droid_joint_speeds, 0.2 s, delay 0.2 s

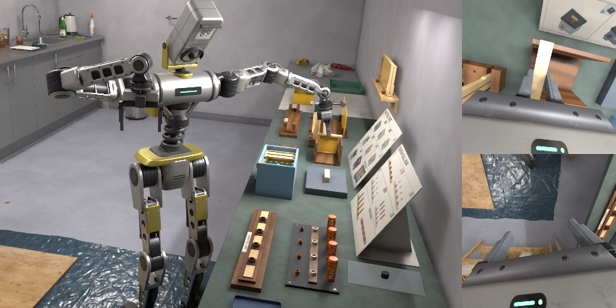R joints 128 71 -100 119 -66 107 -100, 330 -300 328, 0 0 -100, 49 87 0, 110. L joints 74 110 -99 58 -69 59 -12, 141 784 116, 17 17 -97, 71 -70 0, 23. Torso joints 484. Base. Camera 1759 -954 810, -77 55 -34, 56 82 6

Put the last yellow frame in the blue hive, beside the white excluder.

[0.01, 0.00, 0.00, 0.00, 0.01, 0.01, 0.00, 0.00, 0.11, 0.09, 0.23, 0.07, -0.26, 0.24, 0.08, 1.00, -0.003, 0.000, 0.000, 0.00]
